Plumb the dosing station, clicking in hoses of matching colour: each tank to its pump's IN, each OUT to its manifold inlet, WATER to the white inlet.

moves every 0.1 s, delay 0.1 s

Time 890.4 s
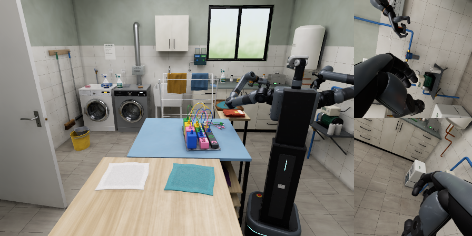C520 R805605716485599501535504594031t517514609i527579610m506543575r487541567e837572608 L712608757541576551410524536036t517480624i526427625m506427625r485427621e619628701

B505499464
R499499500 L499499499 B504499469
B503499475
L499500500 B502499481
B502499487
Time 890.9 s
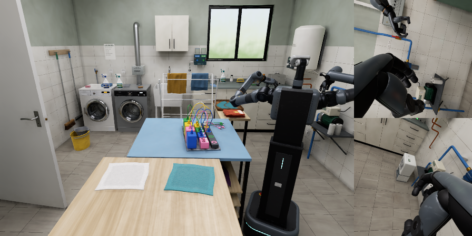C520 R820605705485599503547505588031t517514609i527579610m506543575r487541567e836572594 L733608758547576545416524548036t517480624i526427625m506427625r485427621e632628714

R499500501 L498500500 B501499493
B500499500
B501499506
B502499512
B502499519
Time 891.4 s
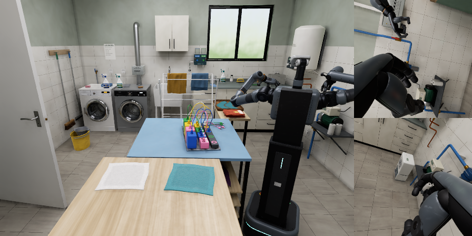C520 R821604705485599503548504587031t517514609i527579610m506543575r487541567e836572592 L734608758548576544416524549036t517480624i526427625m506427625r485427621e634628716

B503499526
R499500501 B504499532
L498500500 B505499537
R499500501 B506499543
B507500548
